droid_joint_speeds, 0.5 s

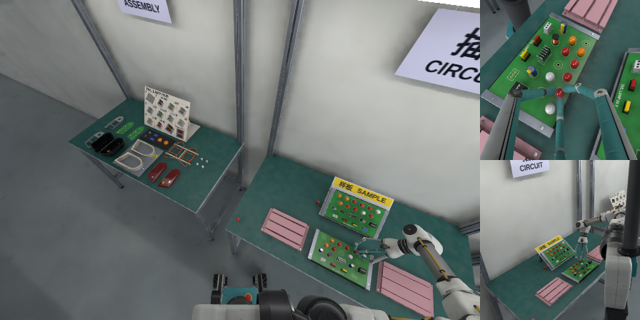R joints 96 101 -120 87 123 -71 1, 278 -604 794, 7 51 -85, 89 -42 -18, 13, tips 0 -13 198, 13 4 198, -10 6 196. Torso joints 365. Base. Camera 70 -15 1881, 59 1 -81, 0 -100 -1

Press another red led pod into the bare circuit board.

[0.00, 0.02, 0.03, 0.02, -0.02, -0.02, 0.03, 0.76, 0.000, 0.000, 0.000, 0.000, 0.000, 0.000, 0.000, 0.000, 0.000, 0.000, 0.000, 0.000, 0.000]
